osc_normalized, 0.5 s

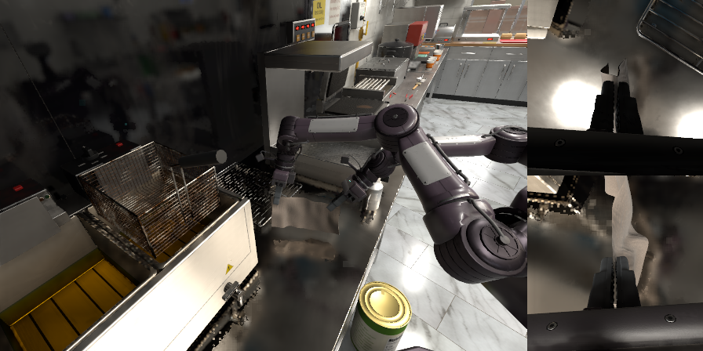R 458 321 139, 4 71 -71, 88 -36 -30, 3. L 531 494 146, -21 27 -94, 88 -36 -31, 3. Camera -156 626 720, 83 -11 -55, -18 -98 -7

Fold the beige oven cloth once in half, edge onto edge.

[0.202, -0.092, -0.254, 0.014, 0.049, -0.002, 0.91, 0.208, -0.086, -0.249, 0.016, 0.044, 0.003, 1.00]
